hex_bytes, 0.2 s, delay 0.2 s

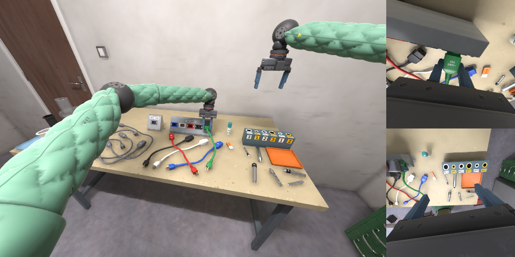R 369 171 642, 0 100 0, 100 0 -1, 110. L 90 462 719, -5 96 -26, 98 0 -19, 34. Camera 544, 0 55 84, 100 0 0

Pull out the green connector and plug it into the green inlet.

80D8038098008008000008197F980F800800800C86
